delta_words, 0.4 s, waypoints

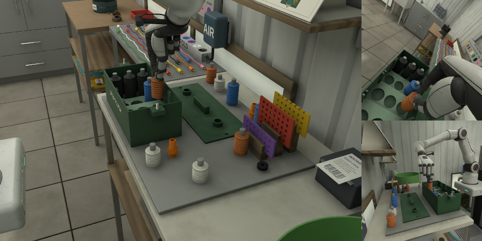R -67 431 985, -4 100 5, -38 -7 92, 1, tips 22 51 176, 23 83 178, 9 64 89, -14 61 80, -31 60 72. Base. Camera 612, 0 52 85, 100 0 0

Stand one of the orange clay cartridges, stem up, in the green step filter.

R down 46 near 1 tipaway 0 close 1t502512496i501488496m500500500r500500500l501500500 B500500500
